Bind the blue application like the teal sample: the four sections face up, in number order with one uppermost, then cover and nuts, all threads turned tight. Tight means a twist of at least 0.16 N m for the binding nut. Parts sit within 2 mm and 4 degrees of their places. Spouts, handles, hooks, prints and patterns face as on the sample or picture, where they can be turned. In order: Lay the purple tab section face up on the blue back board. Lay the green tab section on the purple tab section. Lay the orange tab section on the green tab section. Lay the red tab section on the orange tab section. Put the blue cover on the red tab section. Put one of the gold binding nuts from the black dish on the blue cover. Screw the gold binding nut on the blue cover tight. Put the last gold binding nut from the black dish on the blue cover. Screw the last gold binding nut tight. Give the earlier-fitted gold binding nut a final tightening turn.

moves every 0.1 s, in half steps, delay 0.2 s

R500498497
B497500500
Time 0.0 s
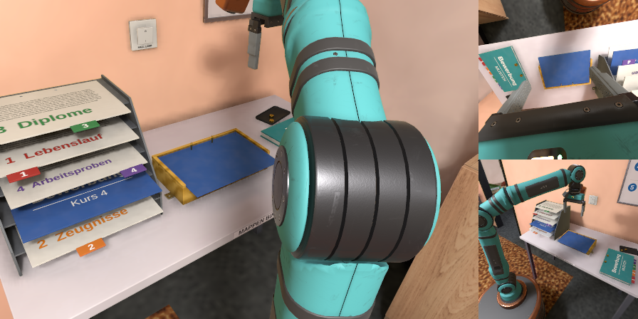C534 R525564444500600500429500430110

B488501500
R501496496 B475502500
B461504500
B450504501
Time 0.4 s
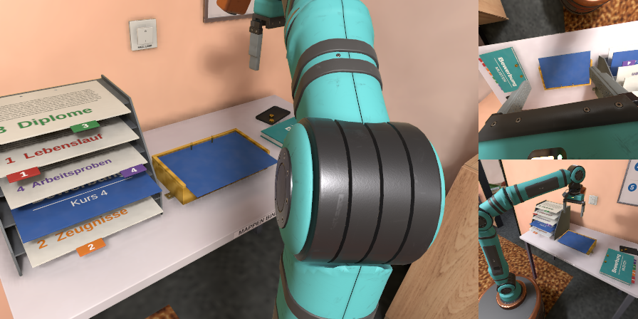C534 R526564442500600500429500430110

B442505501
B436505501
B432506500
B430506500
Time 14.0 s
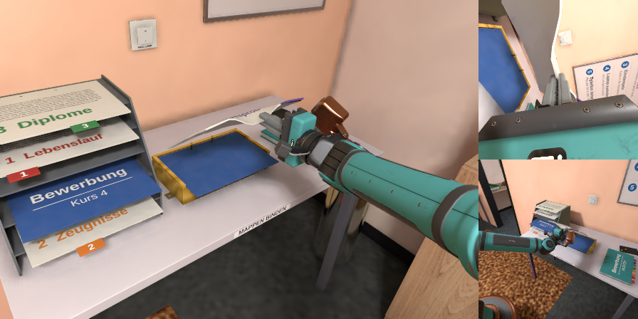C534 R522593437436500577500400500004

R450556588
R454542561
R464528540
R479514522
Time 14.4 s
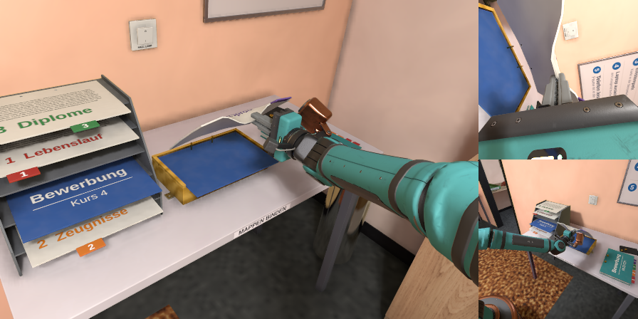C534 R517602453436500577500400500004

hold
hold
hold
hold
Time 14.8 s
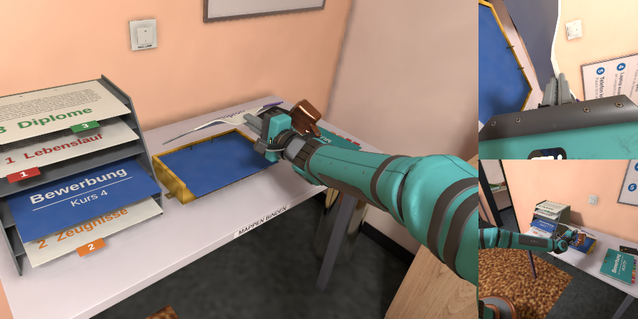C534 R514606458436500577500400500004

hold
hold
R499496494
hold
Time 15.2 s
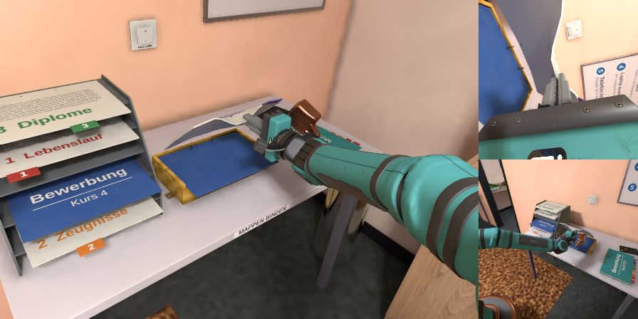C534 R514606458436500577500400500004

hold
hold
R500496497
hold
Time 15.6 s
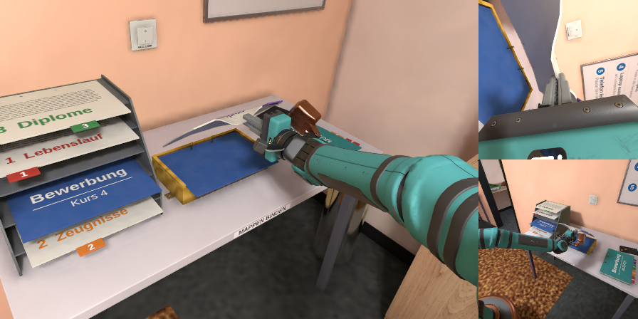C534 R514606457436500577500400500004

hold
R493496505
R484496516
R470498532
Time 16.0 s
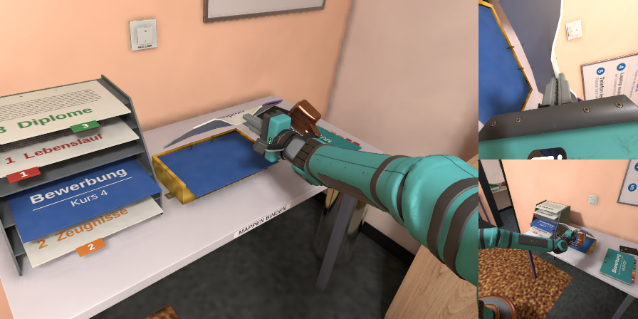C534 R514606457436500577500400500004

R459500546
R457506548
R465516539
R486530514
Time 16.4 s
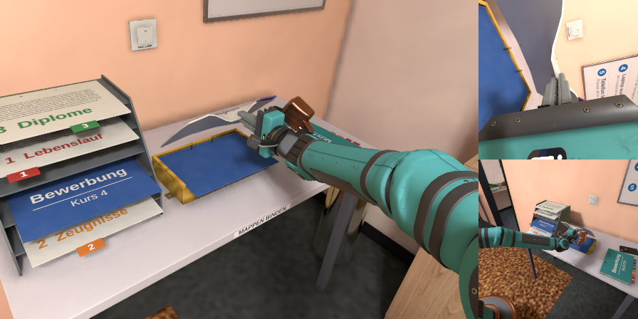C534 R509606462436500577500400500004

R505546491
R524558468
R537568453
R541574448
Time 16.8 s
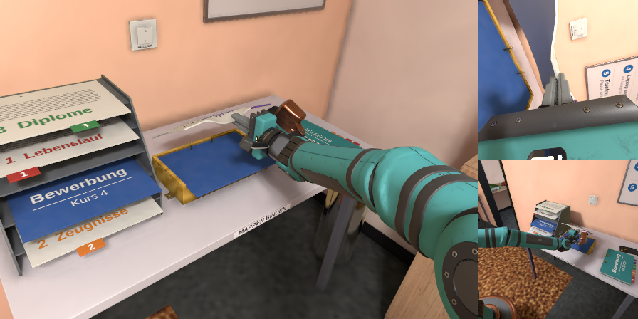C534 R507611465436500577500400500004

R539580450
R530582460
R523580469
R514568477
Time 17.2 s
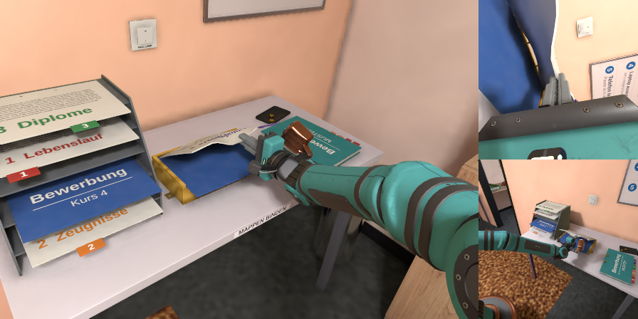C534 R513623458436500577500400500004

R510556485
R506544489
R504532493
R501520496
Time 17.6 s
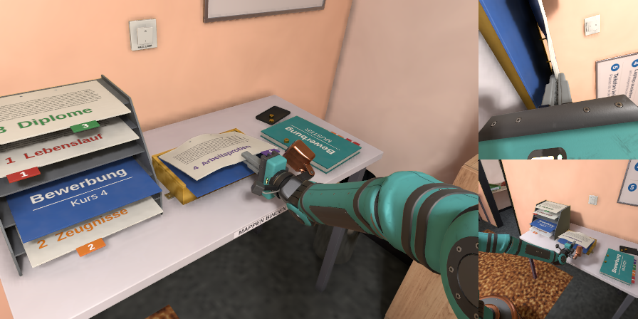C534 R515633455436500577500400500004

hold
hold
hold
hold
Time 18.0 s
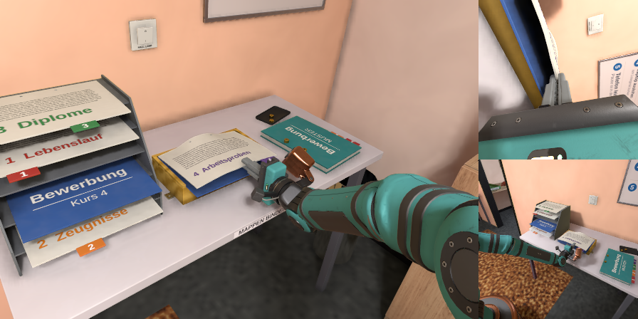C534 R516637455436500577500400500004

R503498497
hold
R504498495
R504498495
R505496494
hold
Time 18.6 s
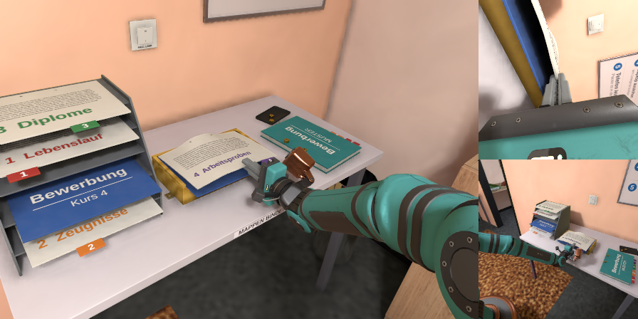C534 R516637455436500577500400500004

R504496495
hold
hold
R501496498
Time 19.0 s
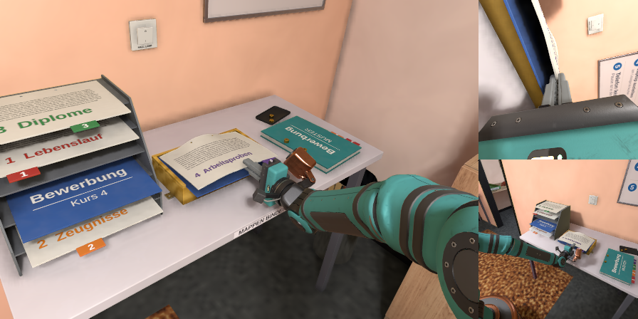C534 R517637454436500577500400500004

R500496500
hold
R500496500500502500500
hold
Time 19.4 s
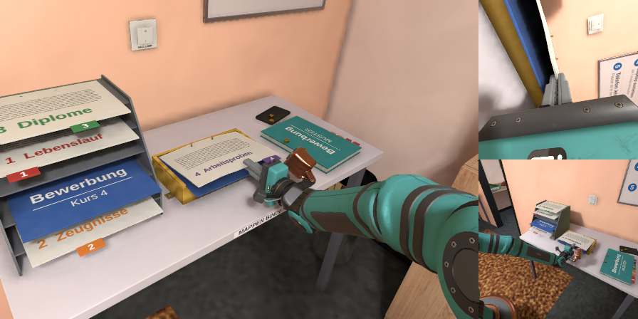C534 R517637454436500577500400500004

R500496497
hold
hold
R500498497500500500512
hold
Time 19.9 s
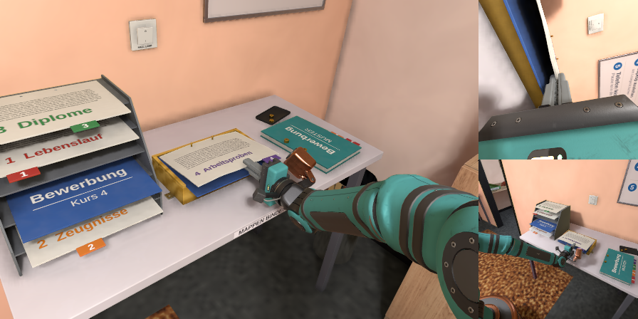C534 R517637454436500577500400500004

hold
hold
R502498494
R509502486
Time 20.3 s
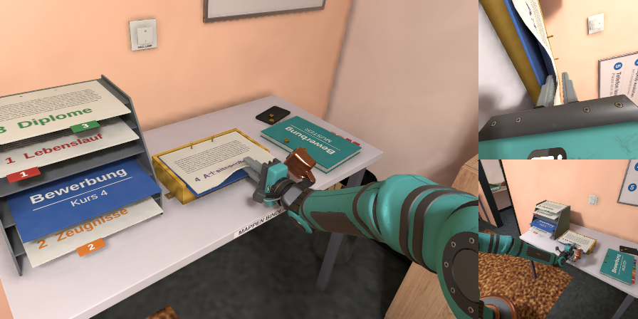C534 R517638454436500577500400500016

R518504476
R531504460
R542502447
R552498429
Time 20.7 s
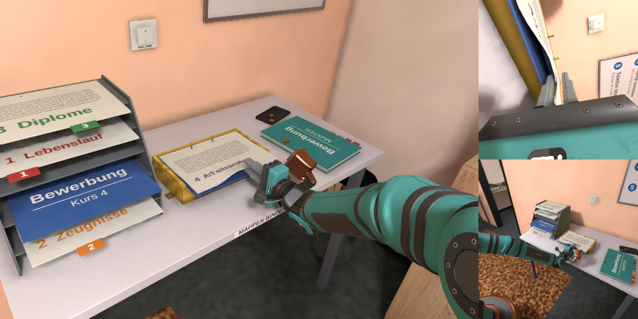C534 R518638453436500577500400500016

R546490424500500500511
R529482422
R491468430
R450454438
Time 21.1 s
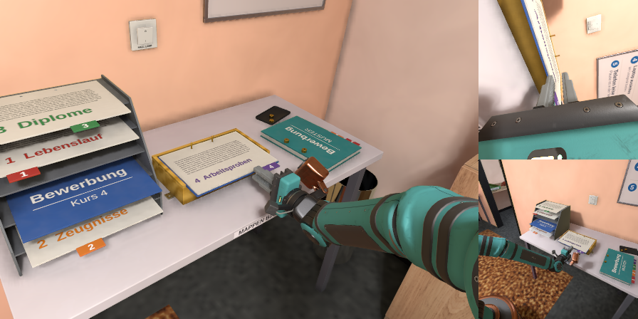C534 R525639444436500577500400500022

R414440444
R389432446
R376426446
R372422445
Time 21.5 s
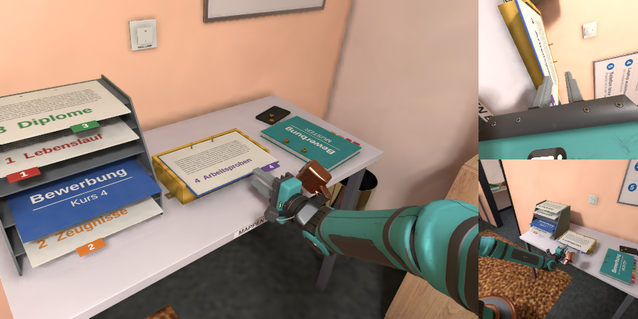C534 R518632434436500577500400500027

R371422445
R372420445
R370422447
R369420445
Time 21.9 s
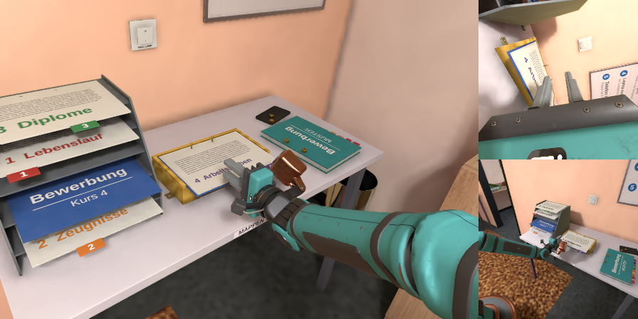C534 R499621426437500577500400501027

R369422445
R370420444
R370420444
R370422444
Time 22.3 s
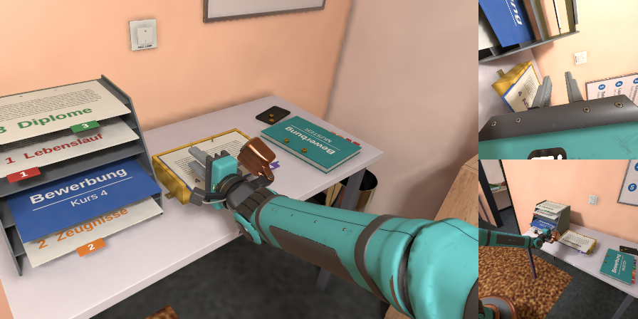C534 R482611419437500577500400501027

R369422445
R370422444502498501500
R376426446
R386430452
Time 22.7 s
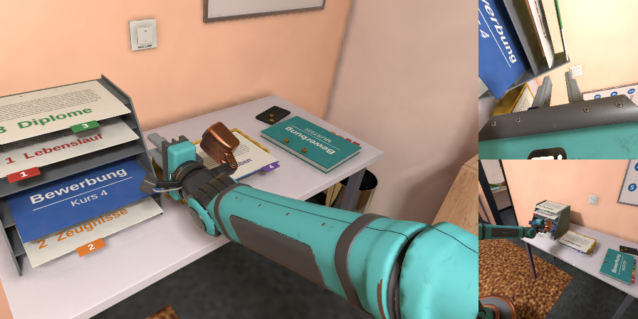C534 R459598410437500577500400501027

R405442460
R429456470
R455472478
R476484488
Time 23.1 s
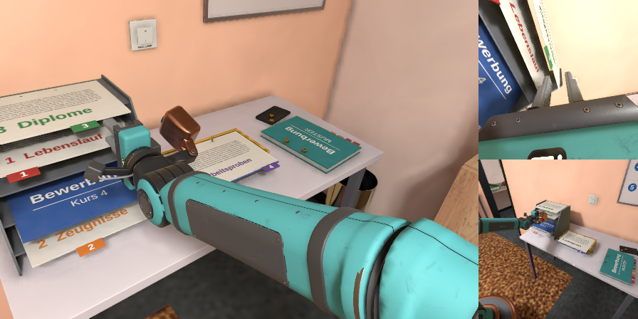C534 R444589404436500577500400500027

hold
hold
hold
hold
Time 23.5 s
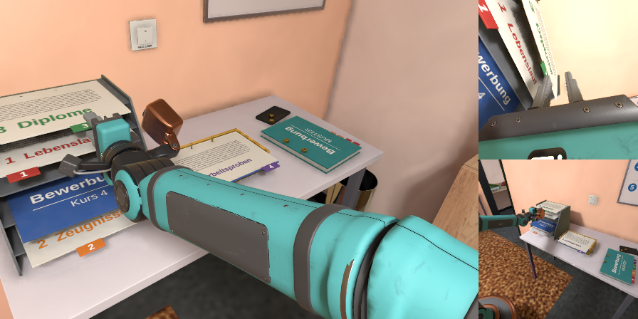C534 R438586402436500577500400500027

hold
hold
R503498500
hold
hold
R504498498
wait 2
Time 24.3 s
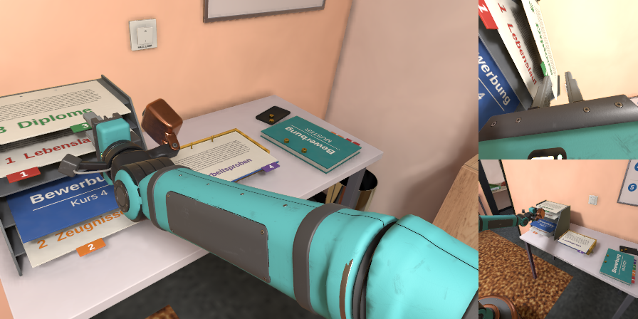C534 R438586402436500577500400500027

R501498498
R500498500
R496504505
R491514511
R482530521
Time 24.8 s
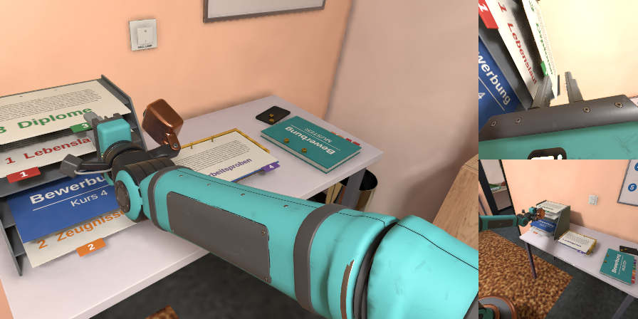C534 R438586402436500577500400500027

R473542535
R467542543
R462534549
R459518549
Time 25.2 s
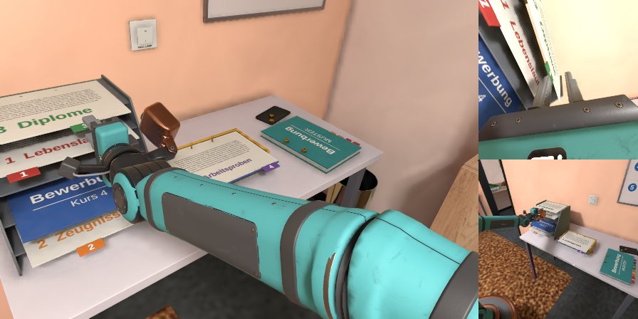C534 R436589405436500577500400500027

R459506549
R461498546
R466496540
R476496529
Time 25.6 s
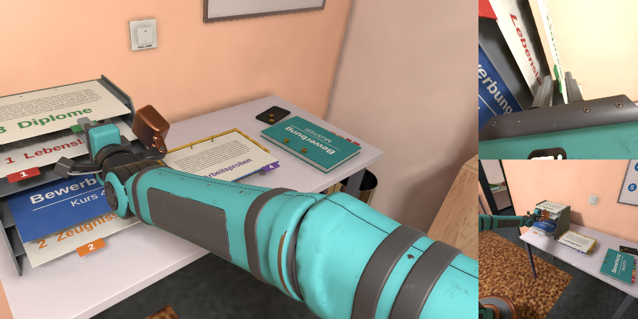C534 R429594413436500577500400500027

R483496520
hold
hold
hold
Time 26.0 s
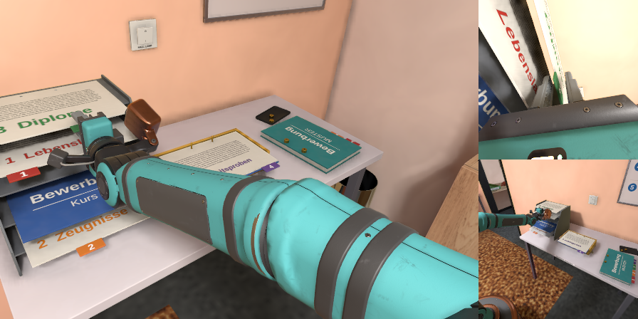C534 R425594418436500577500400500027

R501498498500500500474
hold
hold
hold
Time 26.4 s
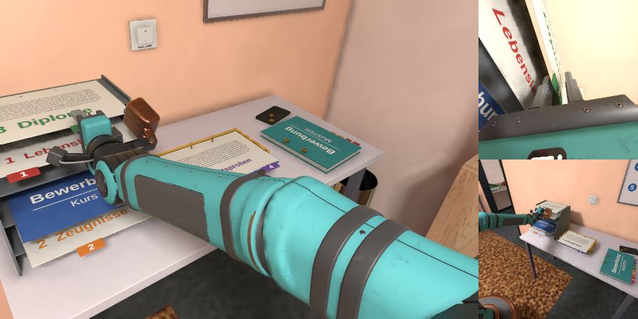C534 R424594418436500577500400500008

hold
hold
R508496491
R515492482
R530484465
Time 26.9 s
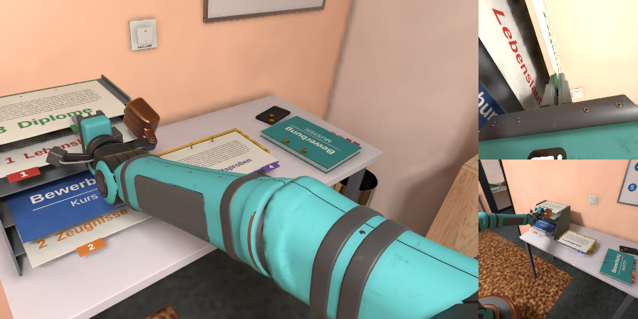C534 R424594418436499577500400500004

R541474448
R554460433
R562448424
R568430419
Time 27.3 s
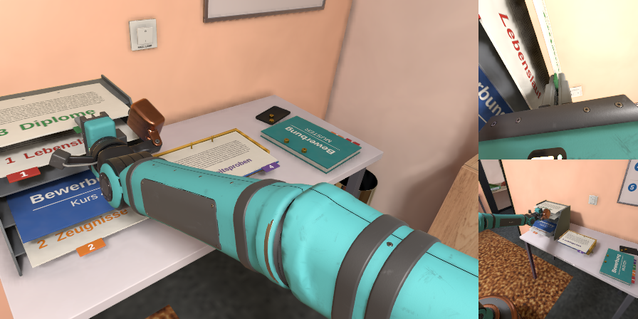C534 R429592414436500577500400500004

R570418417
R568406416
R566400422
R562406435
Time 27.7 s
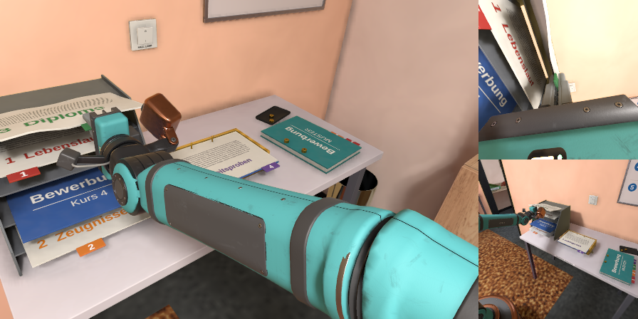C534 R438582402436500577500400500004

R563422456
R567446488
R576466522
R590482552
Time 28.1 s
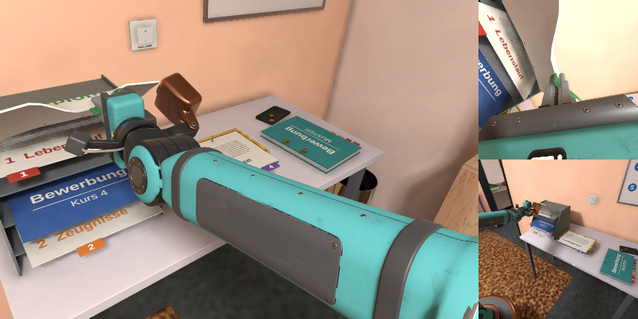C534 R448569392436500577500400500004

R598490573
R611494586
R618496592
R623498596
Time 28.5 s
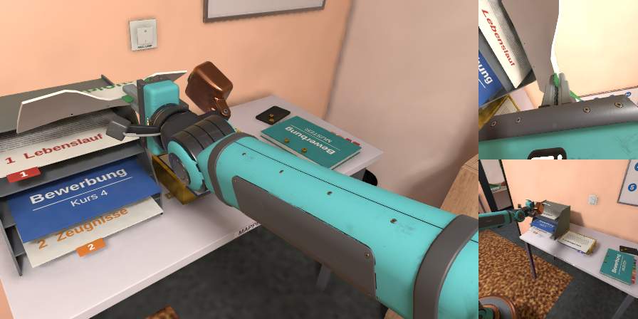C534 R461566400436500577500400500004

R625498600
R625498601
R624498601
R624498598
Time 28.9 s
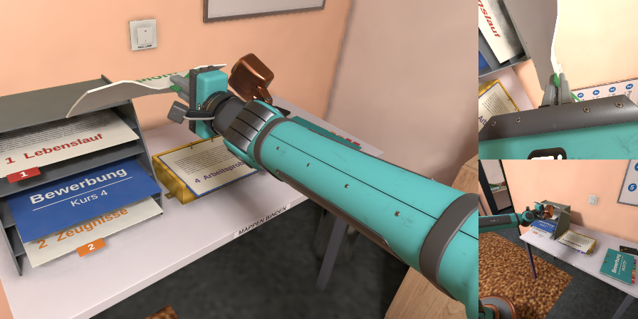C534 R479566415436500577500400500004

R624498598
R623502600
R620508600
R608528598
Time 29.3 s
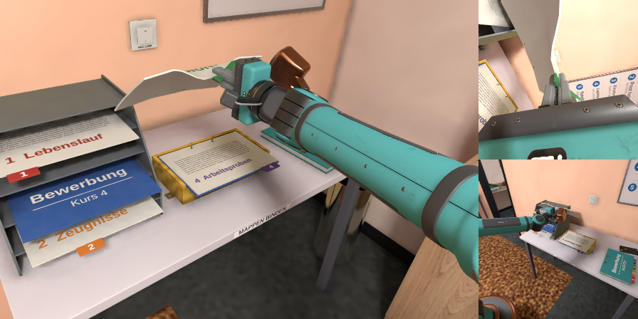C534 R497566430436500576500400500004

R592550592
R567580581
R541608569
R516628553
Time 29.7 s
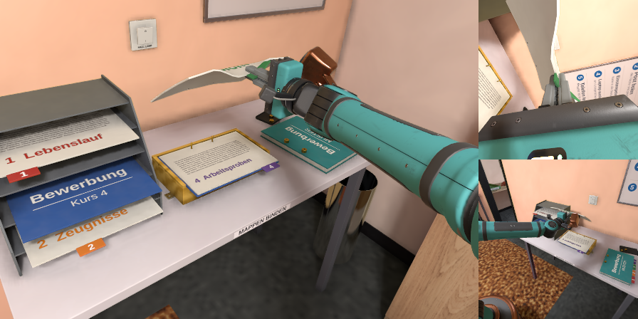C534 R515572447436500577500400500004

R496638541
R487632531
R482620524
R486592517
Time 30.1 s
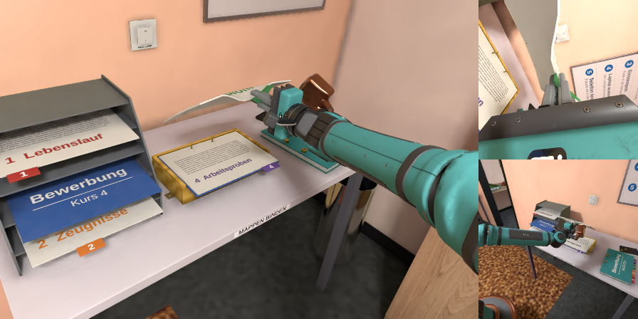C534 R517590454436500577500400500004

R488566511
R493536505
hold
hold
